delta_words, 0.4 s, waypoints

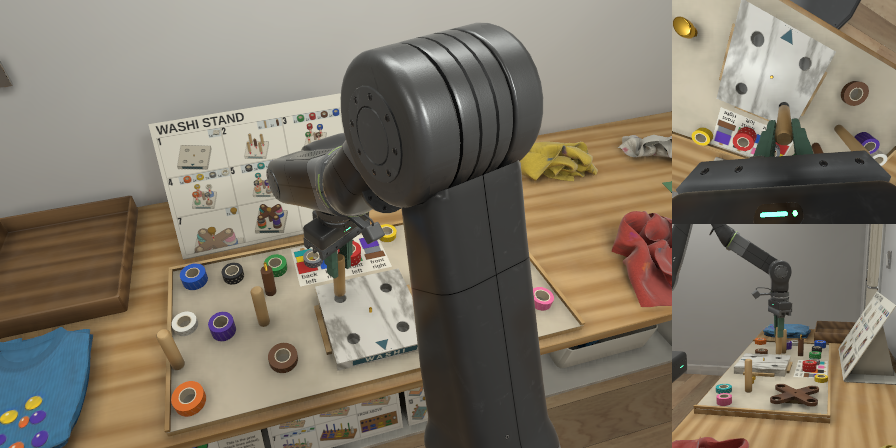R -15 608 545, 0 100 0, -72 0 -70, 21. Base. Camera 741, -2 68 73, 100 3 0

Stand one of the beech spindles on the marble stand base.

R down 6 tipaway 0 close 10 B500500500
